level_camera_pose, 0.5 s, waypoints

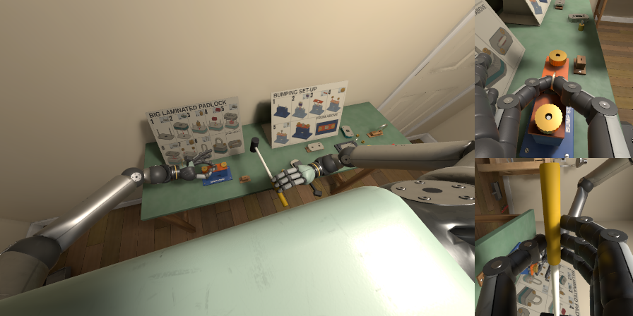R 152 567 221, -92 8 -38, -6 -100 -6, 12, tips 0 -16 145, 23 14 146, 0 14 146, -23 13 146. L -115 646 344, 88 33 33, 33 4 -94, 0, tips 0 6 143, 23 -77 146, 0 -6 146, -23 -78 145. Base. Head -16 58. Camera 1599, 0 85 52, 100 0 0
R538642305408508462494400494012t500500500i500500500m500500500r500500500 L471662336588533533533504406000t500500500i500500500m500500500r500500500 B500500500 E500500

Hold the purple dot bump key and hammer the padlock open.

R540642306408509462493400493000t500521490i500486495m500487495r500490496 L471661336t500482491m500531479 E501500
